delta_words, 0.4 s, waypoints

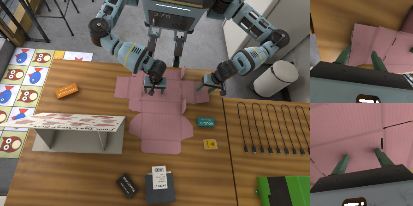R 63 874 469, 0 100 -1, -100 0 3, 80. L 345 851 478, -21 98 1, -98 -21 4, 62. Base. Camera 889, 7 91 41, 100 -8 0

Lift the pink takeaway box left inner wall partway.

R down 10 away 1 tipaway 0 open 1 L left 16 up 24 near 1 tipleft 8 close 22 B500500500
